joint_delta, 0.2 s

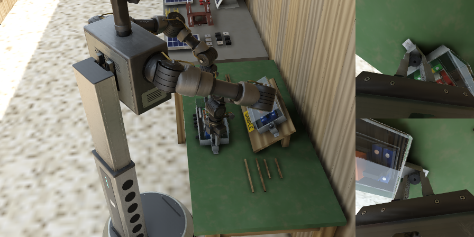R joints 67 36 -114 121 -66 -35 -5, 321 -240 53, 0 0 -100, -6 -100 0, 25. L joints 80 -6 -127 68 -53 3 -9, 512 24 51, 0 0 -100, 5 -100 0, 25. Torso joints 922. Base. Camera -591 -1209 1329, 45 62 -65, 78 -62 -5

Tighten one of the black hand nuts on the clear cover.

R485507518495491495810475 L505495484500513510228475 T499 B500500500
